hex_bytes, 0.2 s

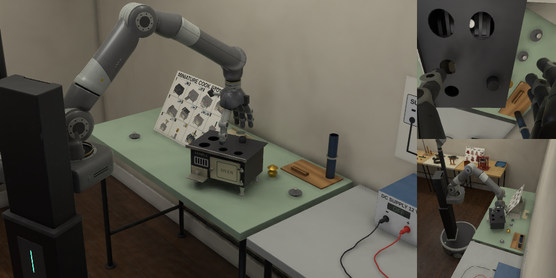R 94 849 1976, 2 100 3, 50 -4 86, 139, tips 0 -82 177, 30 91 176, 0 80 179, -30 91 176. Base. Camera 1057, 0 41 91, 100 0 0

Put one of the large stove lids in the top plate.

8008008008008008000008007DF8018008F875F8008498008008E276E800800800
